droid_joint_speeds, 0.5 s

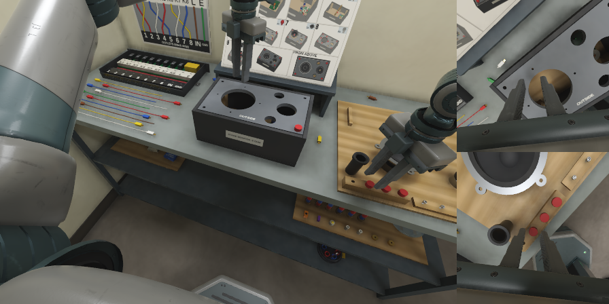R joints 116 44 -123 118 -80 69 128, 532 -237 871, 0 0 -100, -87 -49 0, 32. L joints 110 27 -107 74 109 -88 13, 714 198 980, 0 0 -100, -51 -86 0, 32. Torso joints 601. Base. Camera 128 26 1322, 60 22 -77, 34 -94 0

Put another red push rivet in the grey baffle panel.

[-0.08, -0.01, -0.02, 0.00, -0.09, -0.05, 0.04, 0.75, 0.00, 0.00, 0.00, 0.00, 0.00, 0.00, 0.00, 0.75, 0.000, 0.000, 0.000, 0.000]
